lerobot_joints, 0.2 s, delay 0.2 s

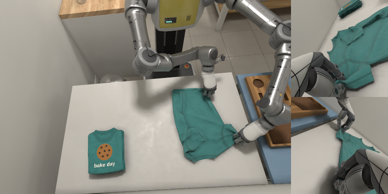R joints 86 17 -98 116 42 -89 125, 512 129 24, 0 1 -100, 100 0 0, 0, tips 19 53 130, 27 64 136, 6 62 134, -11 57 132. L joints 76 48 -83 64 122 -44 -46, 789 223 18, 3 -4 -100, -47 88 -5, 0, tips 19 -50 131, 28 -62 135, 7 -61 134, -11 -57 131. Torso joints 651. Base. Camera 964 -202 938, -45 -4 -89, 8 99 -8
{"right_j1.pos": 86.3, "right_j2.pos": 17.3, "right_j3.pos": -97.8, "right_j4.pos": 115.8, "right_j5.pos": 42.4, "right_j6.pos": -88.5, "right_j7.pos": 124.7, "right_grip.pos": 0, "right_thumb_x.pos": 19.2, "right_thumb_y.pos": 52.7, "right_thumb_z.pos": 130.4, "right_index_x.pos": 27.0, "right_index_y.pos": 63.6, "right_index_z.pos": 136.1, "right_middle_x.pos": 5.8, "right_middle_y.pos": 61.9, "right_middle_z.pos": 134.4, "right_ring_x.pos": -11.2, "right_ring_y.pos": 56.8, "right_ring_z.pos": 131.7, "left_j1.pos": 76.2, "left_j2.pos": 47.7, "left_j3.pos": -82.7, "left_j4.pos": 64.4, "left_j5.pos": 121.5, "left_j6.pos": -43.6, "left_j7.pos": -45.5, "left_grip.pos": 0, "left_thumb_x.pos": 18.8, "left_thumb_y.pos": -50.4, "left_thumb_z.pos": 131.0, "left_index_x.pos": 27.9, "left_index_y.pos": -62.1, "left_index_z.pos": 135.3, "left_middle_x.pos": 7.1, "left_middle_y.pos": -61.4, "left_middle_z.pos": 134.4, "left_ring_x.pos": -10.9, "left_ring_y.pos": -56.7, "left_ring_z.pos": 131.4, "t1.pos": 650.9, "forward.pos": 0.0, "left.pos": 0.0, "turn_left.pos": 0.0}

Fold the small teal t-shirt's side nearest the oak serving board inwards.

{"right_j1.pos": 85.0, "right_j2.pos": 19.6, "right_j3.pos": -96.9, "right_j4.pos": 119.1, "right_j5.pos": 39.7, "right_j6.pos": -87.8, "right_j7.pos": 126.8, "right_grip.pos": 0, "right_thumb_x.pos": 23.2, "right_thumb_y.pos": 83.7, "right_thumb_z.pos": 110.2, "right_index_x.pos": 20.3, "right_index_y.pos": 36.4, "right_index_z.pos": 122.9, "right_middle_x.pos": 5.7, "right_middle_y.pos": 50.4, "right_middle_z.pos": 129.0, "right_ring_x.pos": -11.2, "right_ring_y.pos": 57.3, "right_ring_z.pos": 131.5, "left_j1.pos": 80.5, "left_j2.pos": 47.9, "left_j3.pos": -84.3, "left_j4.pos": 67.0, "left_j5.pos": 119.2, "left_j6.pos": -46.5, "left_j7.pos": -40.1, "left_grip.pos": 0, "left_thumb_x.pos": 22.8, "left_thumb_y.pos": -84.2, "left_thumb_z.pos": 110.0, "left_index_x.pos": 20.9, "left_index_y.pos": -38.0, "left_index_z.pos": 123.9, "left_middle_x.pos": 6.1, "left_middle_y.pos": -48.2, "left_middle_z.pos": 128.3, "left_ring_x.pos": -10.9, "left_ring_y.pos": -57.4, "left_ring_z.pos": 131.4, "t1.pos": 651.1, "forward.pos": 0.1, "left.pos": 0.0, "turn_left.pos": 0.0}
